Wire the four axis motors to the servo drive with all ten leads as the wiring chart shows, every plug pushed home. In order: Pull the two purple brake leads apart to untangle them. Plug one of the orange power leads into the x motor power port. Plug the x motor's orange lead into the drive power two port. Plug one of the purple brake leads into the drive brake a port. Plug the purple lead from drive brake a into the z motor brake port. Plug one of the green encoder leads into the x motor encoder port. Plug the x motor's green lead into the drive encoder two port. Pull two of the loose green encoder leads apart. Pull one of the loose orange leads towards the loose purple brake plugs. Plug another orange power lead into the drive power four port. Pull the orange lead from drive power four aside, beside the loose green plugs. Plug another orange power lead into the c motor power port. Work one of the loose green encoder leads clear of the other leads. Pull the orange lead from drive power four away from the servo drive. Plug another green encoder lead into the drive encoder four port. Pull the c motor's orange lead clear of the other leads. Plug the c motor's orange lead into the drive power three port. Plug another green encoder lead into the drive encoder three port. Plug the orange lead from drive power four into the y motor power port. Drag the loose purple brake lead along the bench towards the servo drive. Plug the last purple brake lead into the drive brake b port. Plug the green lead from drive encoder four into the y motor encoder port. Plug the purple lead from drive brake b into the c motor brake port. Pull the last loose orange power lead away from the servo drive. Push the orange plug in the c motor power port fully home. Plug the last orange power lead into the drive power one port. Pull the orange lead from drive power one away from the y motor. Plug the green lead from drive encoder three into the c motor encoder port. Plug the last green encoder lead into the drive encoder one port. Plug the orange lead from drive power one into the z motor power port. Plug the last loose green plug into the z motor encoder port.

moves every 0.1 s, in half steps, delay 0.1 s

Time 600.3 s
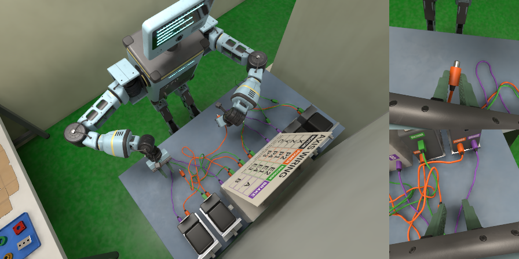C564 R450768317537583457424500435031e354712350 L518769395472587541582499557019e565712443

L519500482500438500500e528502538
L519502482500438500500e527502540
L520500478498438500500e527500542
L519502480500436500500e527500542
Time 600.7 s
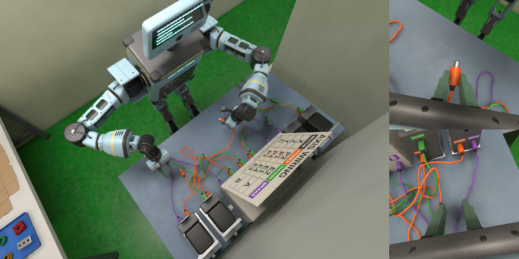C564 R450768317537582457424500435031e354712350 L523768390455587521541499591019e572712453

L522500479500436502500e525496541
L522498479500438500500
L524498479500438500500
L524500479500436500500
